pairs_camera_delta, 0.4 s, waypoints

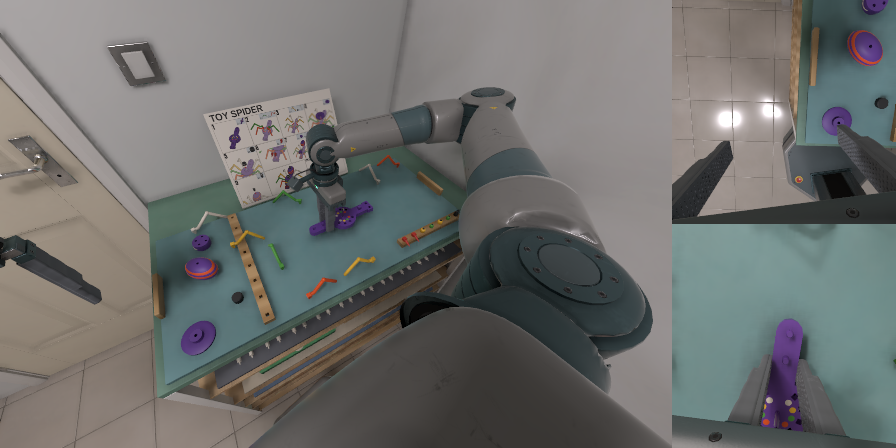R -28 -3 715, 0 65 76, -51 -65 56, 29. L -433 142 338, 0 65 76, 78 -48 41, 128. Base. Head -39 49. Camera 1383, 0 -65 -76

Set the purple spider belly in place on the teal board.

R: position x=+1 y=+3 z=+4 rotation rx=+0.1 ry=+0.0 rz=+0.0 grip=-29 | L: position x=+0 y=+0 z=+0 | base forward=+0 left=+0 turn_left=+0.0 | head pan=+0.1 tilt=+0.0
